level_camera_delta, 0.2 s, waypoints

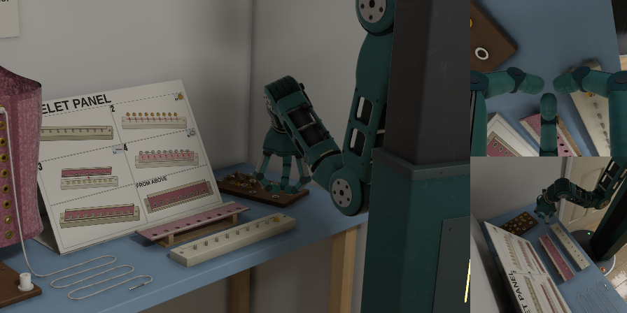R 118 585 1596, 0 100 -1, -19 -1 -98, 12, tips 0 -14 136, 12 7 137, -12 7 136. Base. Camera 1391, 1 30 95, 100 -3 0

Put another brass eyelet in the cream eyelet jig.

R512500552501493500501t500500500i499500500m500500500 B500500500
